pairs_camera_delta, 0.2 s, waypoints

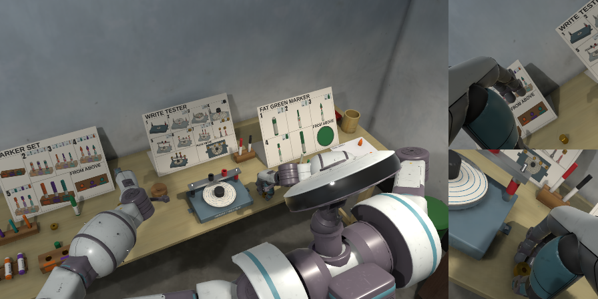R 182 197 1698, 0 74 68, -42 -61 67, 19, tips 22 38 153, 33 77 154, 9 77 154. L -358 158 1409, -30 42 85, 39 87 -29, 99, tips 21 2 153, 34 -118 155, 9 -117 155. Base. Camera 1309, 1 -74 -67

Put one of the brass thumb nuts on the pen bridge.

R: position x=+0 y=+0 z=+0 rotation rx=+0.5 ry=+0.1 rz=-0.1 grip=-15 thumb thumb_x=+1 thumb_y=+9 thumb_z=-2 index index_x=+0 index_y=-4 index_z=-1 middle middle_x=+1 middle_y=-5 middle_z=-2 | L: position x=+0 y=+0 z=+0 rotation rx=-0.3 ry=+0.4 rz=+0.3 grip=-1 thumb thumb_x=+0 thumb_y=+0 thumb_z=+0 index index_x=+0 index_y=+0 index_z=+0 middle middle_x=+0 middle_y=+0 middle_z=+0 | base forward=+0 left=+0 turn_left=-0.1
